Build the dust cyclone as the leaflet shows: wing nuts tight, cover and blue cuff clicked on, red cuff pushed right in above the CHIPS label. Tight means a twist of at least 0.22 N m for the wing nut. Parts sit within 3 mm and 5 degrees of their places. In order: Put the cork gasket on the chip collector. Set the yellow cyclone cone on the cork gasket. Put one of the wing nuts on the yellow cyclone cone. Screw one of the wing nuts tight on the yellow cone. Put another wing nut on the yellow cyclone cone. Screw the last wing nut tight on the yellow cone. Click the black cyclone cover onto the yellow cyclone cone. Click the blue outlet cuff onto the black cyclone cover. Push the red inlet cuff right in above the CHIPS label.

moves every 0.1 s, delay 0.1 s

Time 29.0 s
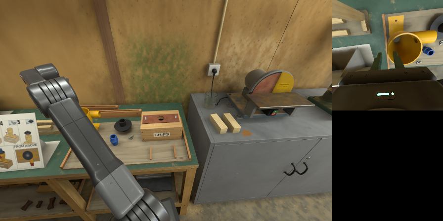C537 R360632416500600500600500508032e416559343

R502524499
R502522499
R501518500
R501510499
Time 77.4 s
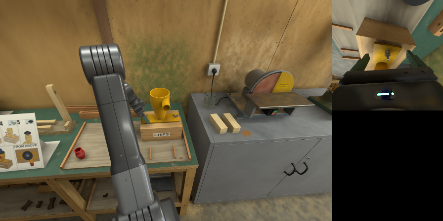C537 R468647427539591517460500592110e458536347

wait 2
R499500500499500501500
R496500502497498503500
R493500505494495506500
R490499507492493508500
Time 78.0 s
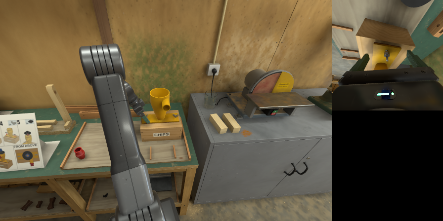C537 R467647427537592516459501591110e458536347

R489499508491493510500
R488499508491493510500
R489499508492493509500
R491499506494495507500
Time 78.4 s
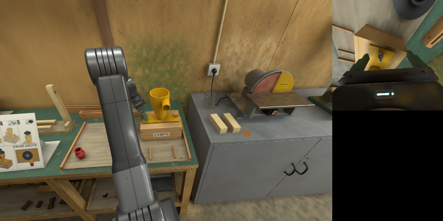C537 R462647431522597506448506585110e459539352

R494499503496497505500
R496499501
R495499500
R491499498500500500500
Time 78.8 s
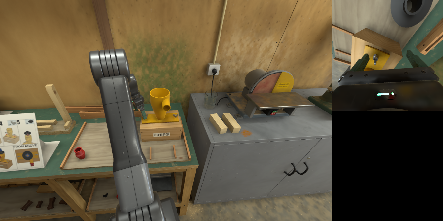C537 R459647433516599502444507583110e459541354

R488500501
R486500510
R488499516
R492499516
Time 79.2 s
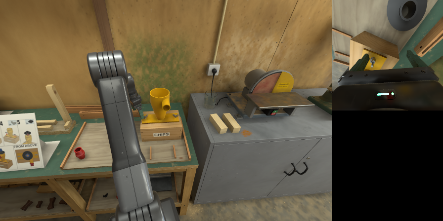C537 R454647436516599501445508583110e456544356

R501499515
R516500516
R525499516
R524499510
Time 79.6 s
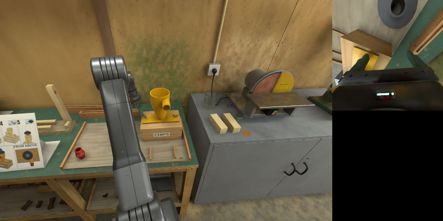C537 R455647442516599501445508583110e457547359

R518500500
R515500489
R513499482
R509499481
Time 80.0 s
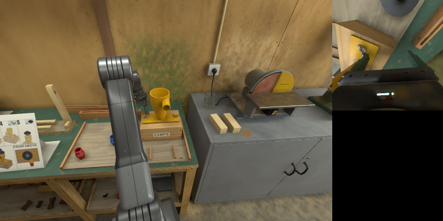C537 R464648442515599502445507583110e462545358

R500499482
R485499482
R476500482
R477500488
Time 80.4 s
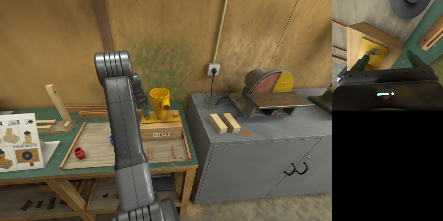C537 R461647434516599502444507583110e459541354

R483499498
R486499510
R488499516
R492500517
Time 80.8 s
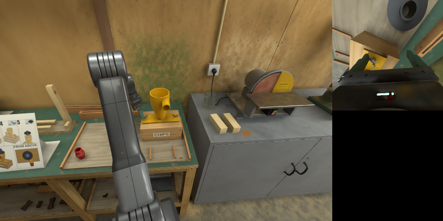C537 R454647435516599501445508583110e456544356

R501500516
R515499517
R525499516
R524499510
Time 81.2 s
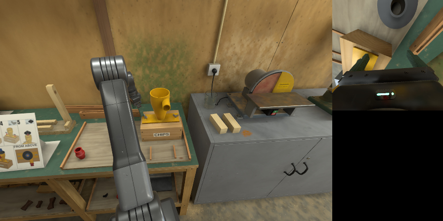C537 R457648442516599501445508583110e458548360

R518499500
R515499489
R513499482
R508499481
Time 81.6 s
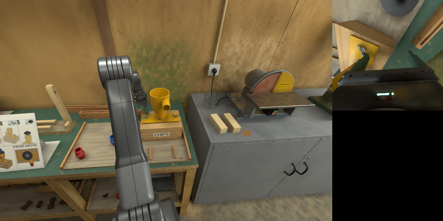C537 R464648441515599502445507583110e462545358

R499499483
R485500482
R476500482
R477500487
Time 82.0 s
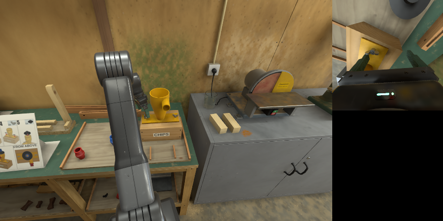C537 R462648436516599502444507583110e460542355

R483499497
R487499510
R488499516
R492500517
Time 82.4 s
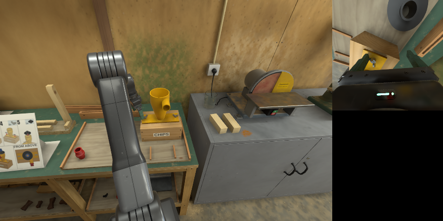C537 R454648435516599501445508583110e456544356

R501500516
R516499517
R525499516
R524499510
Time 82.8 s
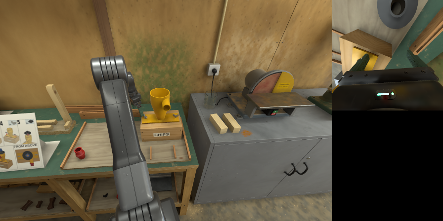C537 R455648442516599501445508583110e457547359

R517500500
R514499489
R513499482
R509499481
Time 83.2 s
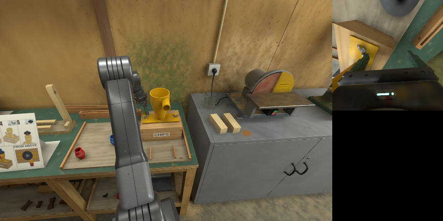C537 R463648443515599502445507583110e461547360

R500499482
R485499481
R476500482
R477500487
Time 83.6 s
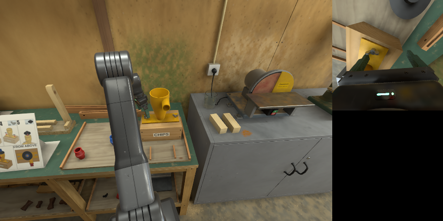C537 R463648435516599502444507583110e460542355

R483499498
R486499510
R488499517
R492500517
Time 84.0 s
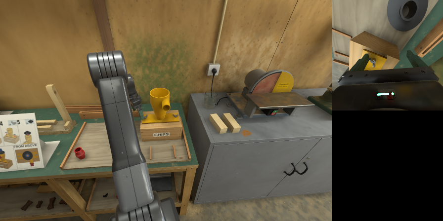C537 R454648435516599501445508583110e456544356

R501499515
R516499517
R525499516
R524499510
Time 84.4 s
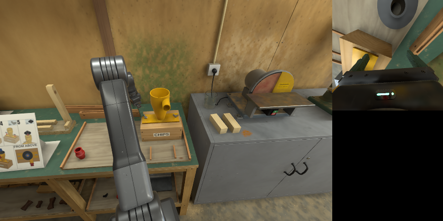C537 R457648442516599501445508583110e458548361

R518500500500499500500
R515500489
R513499482
R509499481
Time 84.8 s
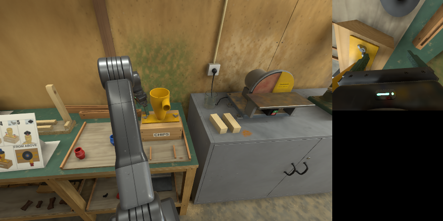C537 R464649441515599501444507583110e461545359

R500499483
R485500482
R477500482
R481499488
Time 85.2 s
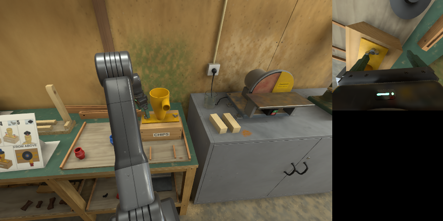C537 R461649434515599502444507582110e459542355

R491499495
hold
hold
R506499495502499499500
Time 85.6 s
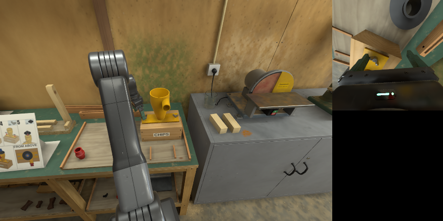C537 R458649433516599501444508583110e458541354

R513499490504498497500
R516499489508496494500
R515500491511493492500
R513500492512492491500
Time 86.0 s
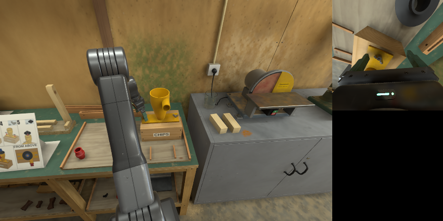C537 R463649430521597510441505581110e459536349

R512499493511493491500
R509499494509495493500
R506499496506496496500
R503500498503498498500
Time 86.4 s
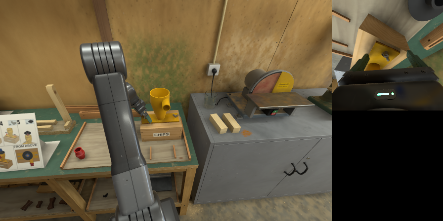C537 R467649427530592526434500575110e460533344

R502500499501499499500
hold
hold
hold
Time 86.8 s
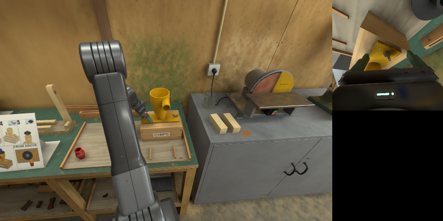C537 R468649427531591528433500574110e460533344

R500499499501496500460
R500499499501492500460
R501499498500491500460
R501499499500491500500
R500499499500494500460
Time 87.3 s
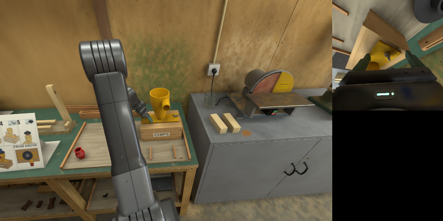C537 R468649427528591532425500566080e461532343

R500499499500498500460
R500499499500500500460
R500500499500500500470
hold
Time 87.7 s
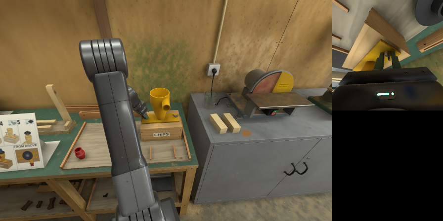C537 R468648427527591533423500564016e461532343

R501500499500501500500
R501500498500508500500
R501500498500515500500
R501500498500519500500
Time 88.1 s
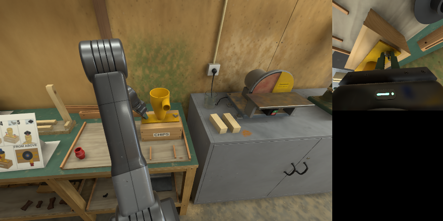C537 R468648427530591530430500572015e460532343

R501500498500519500500
R501500498500519500500
R501500498500519500500
R501500498500520500500
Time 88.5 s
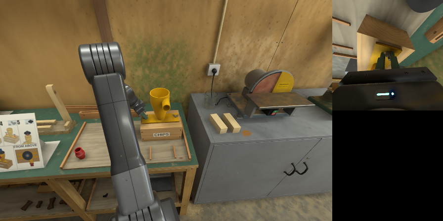C537 R468648426537591520453500588015e458535346

R501500498500520500500
R501500498500519500500
R501500498500519500500
R501500498500519500500
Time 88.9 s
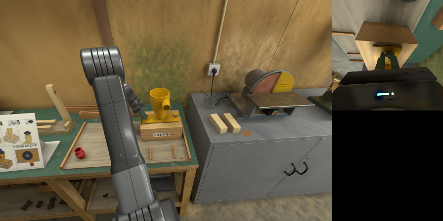C537 R468648426541591509480500598015e456538350

R501500498500519500500
R501500498500519500500
R501500498500519500500
R501500498500519500500
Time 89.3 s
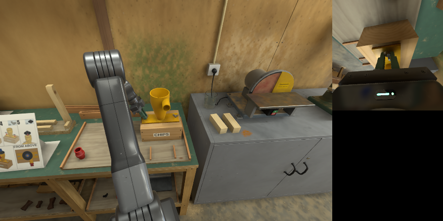C537 R468649426542591497507499600015e456542353

R501500498500520500500
R501500498499520500500
R501500498499520500500
R501499498500520500500
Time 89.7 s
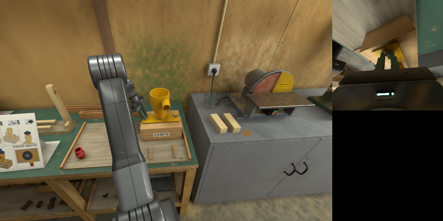C537 R468649426540591486534500594015e456545357

R501499498500520500500
R501499498500517500500
R501500499499512500500
R501500499499508500500
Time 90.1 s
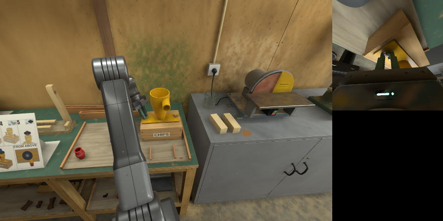C537 R468649425536591478554499584015e457548360

hold
hold
R501500499499502500540
R501500499499502500540
R501500499499502500540
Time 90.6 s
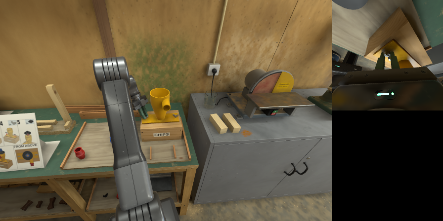C537 R468649426535591477556499583015e457548360

R501499499500502500540
R500499499500501500529
hold
hold
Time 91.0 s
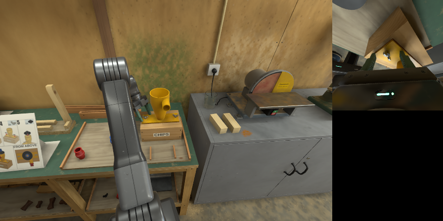C537 R468649425535591476557500582070e457548361

hold
R498498499500499501500
R491494500501497503500
R480491502503494505500
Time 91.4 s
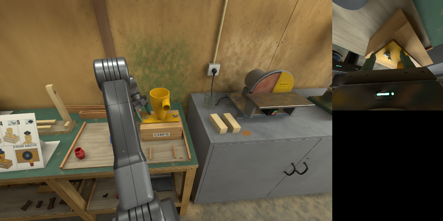C537 R466648426534591477555500583070e457548360

R466495504505489509500
R454501507507484513500
R447506508507480516500
R446509508506480517500
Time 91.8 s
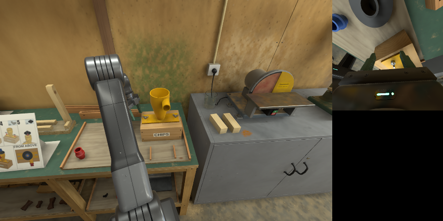C537 R448648429521597491536501593070e452545355

R449512507505481517500
R454513506504483516500
R466513504503489511500
R479512502502495505500
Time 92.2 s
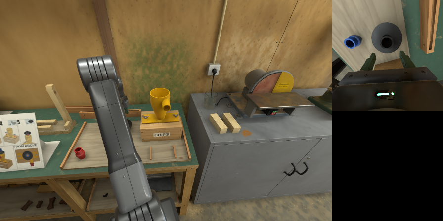C537 R431653431503600499514500599070e449546355

R491508501501498502500
R498503500
hold
R500500499
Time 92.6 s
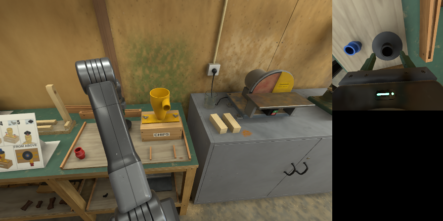C537 R427656432500600500511500599070e447548356

R500500499
hold
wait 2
R501507499
R501516499
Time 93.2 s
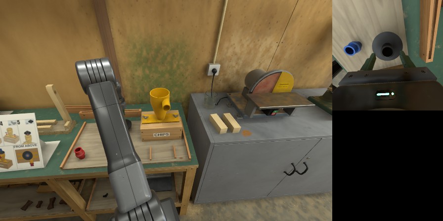C537 R427656432500600500511500599070e447548356

R500522499
R500522499
R500519499
R501515499
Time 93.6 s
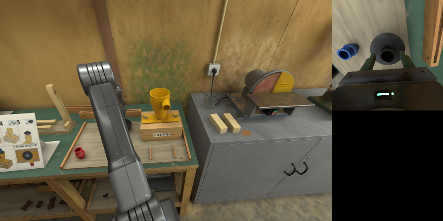C537 R427664432500600500511500599070e445551358

R501508499
hold
hold
R500499499500500500460
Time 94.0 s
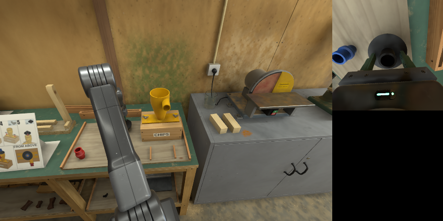C537 R427668432500600500512500599070e445553360

R500499499500500500460
R500499499500500500460
hold
R501499499500500500460
R501500499500500500460
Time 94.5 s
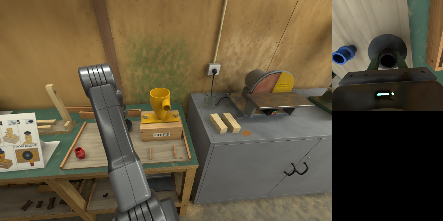C537 R427668432500600500511500599044e444553360

R501500500500500500490
R501500500500500500490
R501497499500500500490
R502486499500499500500
R502472499500497500500
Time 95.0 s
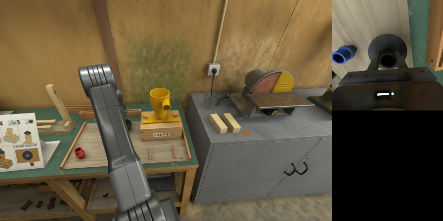C537 R427668432500600500512500599043e445553360

R504457498500495500500
R505448498501494500500
R505443498500494500500
R505442498500494500500
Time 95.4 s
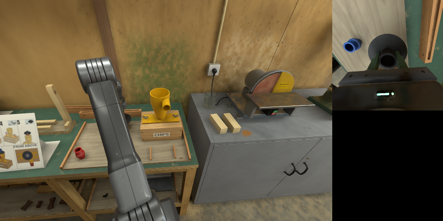C537 R428649431500600501504499600043e449543352

R505442498500494500500
R505442498500494500500
R505443497499494500500
R505443498500494500500
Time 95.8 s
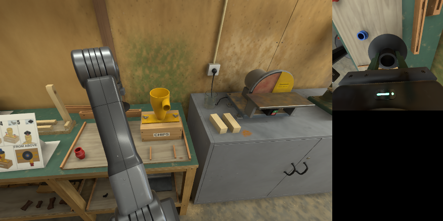C537 R430625431500600500495500600043e453536345

R506443498500493500500
R510443497500492500500
R520449497500488500500
R532456497500483500500
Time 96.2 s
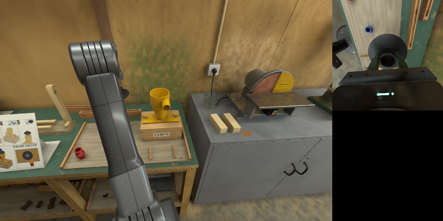C537 R434601430500600500484500599043e458531340

R545468497499478500500
R552478497500476500500
R556486497500474500500
R556490497500473500500
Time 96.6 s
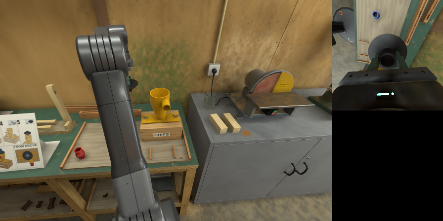C537 R453589429500600500453499588043e467527337

R557494497500472499500
R557496497500471499500
R554498497500471499500
R549501497500474500500
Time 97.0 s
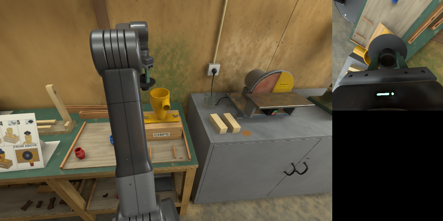C537 R477587428500600500421500561043e476525335

R536509497500483500500
R521515498500492499500
R509514498500498499500
R502509499
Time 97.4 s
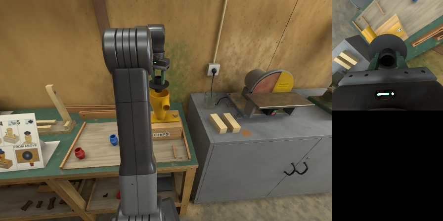C537 R490591428500600500410500543043e479525336

R500506499
R499505499
R499504498
hold
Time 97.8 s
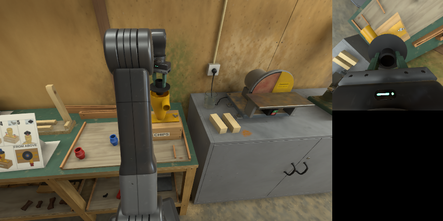C537 R491594428500600500410500543043e479525336

hold
hold
R500499499
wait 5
R499498498
hold
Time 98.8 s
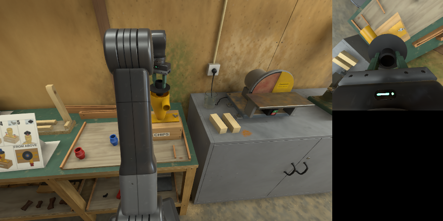C537 R490595428500600500410500543043e479525336

hold
hold
R500500499
R499502499
R499504498
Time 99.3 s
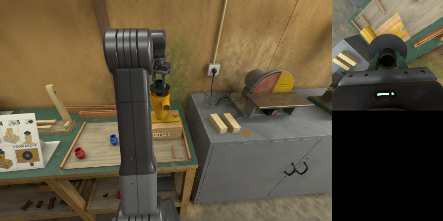C537 R490595428500600500410500543043e479525336

R499504498
R500504498
R500505498
R500505499
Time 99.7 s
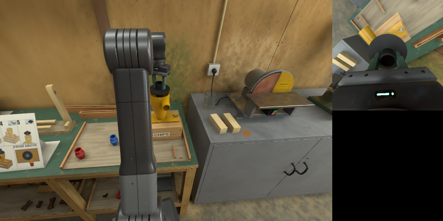C537 R490598427500600500410500543043e479525336

R499504499
R499504499
R500504499
R500505498
